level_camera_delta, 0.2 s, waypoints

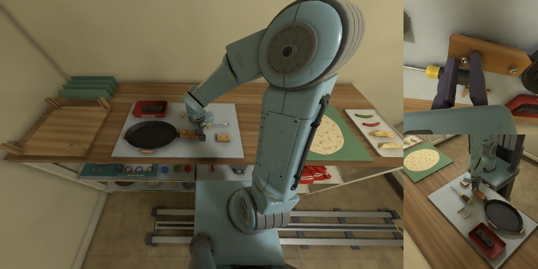R -21 517 362, 0 100 0, -89 0 -45, 17. Camera 590, 0 83 55, 100 0 0

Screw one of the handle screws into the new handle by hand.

R503500496500444500500
